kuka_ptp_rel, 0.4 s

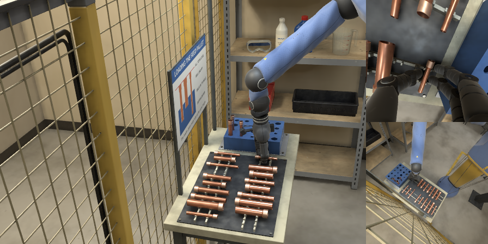R joints 97 40 -129 97 -63 -3 -157, 747 -369 26, -1 -15 -99, 53 -84 12, 21, tips 0 -22 177, 15 26 178, -15 15 178. Torso joints 835. Base. Camera 140 1022 976, 52 -72 -46, -83 -55 -7

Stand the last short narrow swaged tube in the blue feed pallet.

PTP_REL {A1 -0.09, A2 -0.04, A3 -0.01, A4 -0.09, A5 0.06, A6 -0.01, A7 -0.03}
GRIP(9.7)
SET_thumb({thumb_x 0.0, thumb_y 6.0, thumb_z -0.2})
SET_index({index_x 0.0, index_y -4.9, index_z 0.1})
SET_middle({middle_x 0.0, middle_y -4.9, middle_z 0.0})
